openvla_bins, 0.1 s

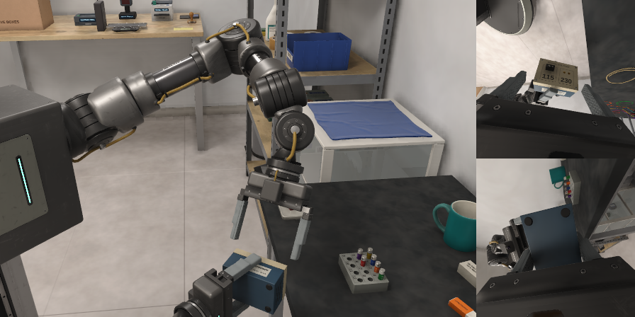R 26 214 783, 70 -33 64, -1 89 46, 70. L 49 154 799, -26 97 -3, 88 22 -42, 110. Camera 665, 0 -89 -46

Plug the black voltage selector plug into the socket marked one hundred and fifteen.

128 128 128 128 128 128 139 129 126 127 122 126 132 255
